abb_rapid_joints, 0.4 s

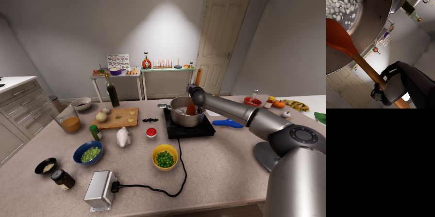R joints 122 43 56 81 -152 -39 7, 720 -272 1180, 67 -72 -18, 73 68 0, 7, tips 14 25 90, 15 52 91, 5 38 53, -8 37 47. Torso joints 775. Base. Head -6 35. Camera 139 -11 1464, 81 -8 -58, -10 -99 0
MoveAbsJ [121.7,43.3,55.7,81.4,-151.6,-38.8,7.2], vmax, fine, tool0;
g_MoveTo 7.3;
Set_thumb [14.4,25.0,90.5];
Set_index [14.9,51.8,91.0];
Set_middle [5.1,37.8,52.8];
Set_ring [-8.3,36.6,47.1];
Set_torso [774.8];
Set_base [0.0,0.0,0.0];
Set_head [-5.7,35.4];

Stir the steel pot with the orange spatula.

MoveAbsJ [118.5,38.4,54.8,68.5,-148.0,-31.0,4.6], vmax, fine, tool0;
g_MoveTo 0.0;
Set_thumb [17.9,48.2,76.4];
Set_index [20.0,28.7,74.0];
Set_middle [5.1,37.9,52.8];
Set_ring [-8.3,36.7,47.1];
Set_base [-0.2,-0.1,0.0];
